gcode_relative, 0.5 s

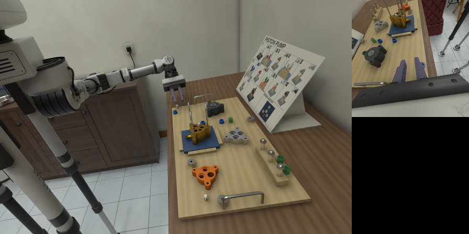R 679 137 79, -19 -79 -58, -97 25 -1, 23. Base. Camera 377 -665 504, 27 81 -52, 90 -41 -17

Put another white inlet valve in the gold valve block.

G91 G1 X0.9 Y32.2 Z-16.5 A-1.6 B0.6 C3.4 S22.7
